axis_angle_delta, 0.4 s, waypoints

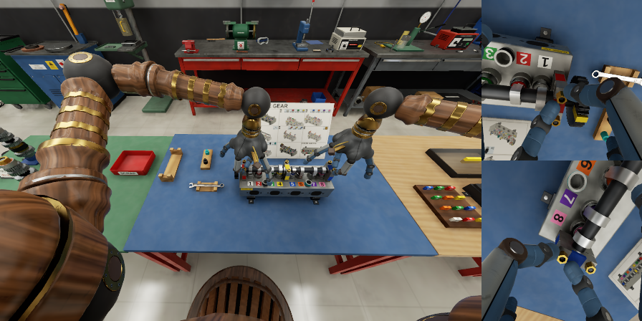R 582 -293 182, 0 1 -100, 99 -15 0, 16, tips 0 -18 178, 116 0 177, 0 18 178, -116 0 177. L 522 70 181, -1 9 -100, -91 41 5, 15, tips 0 17 177, 116 0 177, 0 -17 178, -116 0 177. Base. Head 10 48. Camera 114 12 689, 65 12 -75, 18 -98 0

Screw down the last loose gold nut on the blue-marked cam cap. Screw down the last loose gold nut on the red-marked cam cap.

right position: 0.0 0.1 -0.1; rotation: -0.01 0.00 1.00 36.7; gripper: 1.8; thumb: 0.0 -0.2 0.0; index: 2.6 0.0 -1.6; middle: 0.0 0.1 0.0; ring: -2.5 0.0 -1.5
left position: 0.0 0.1 -0.1; rotation: 0.01 -0.09 1.00 44.8; gripper: 1.7; thumb: 0.0 0.1 0.1; index: 1.7 0.0 -0.9; middle: 0.0 -0.1 0.1; ring: -1.9 0.0 -1.1
base: 0.0 0.0 0.0
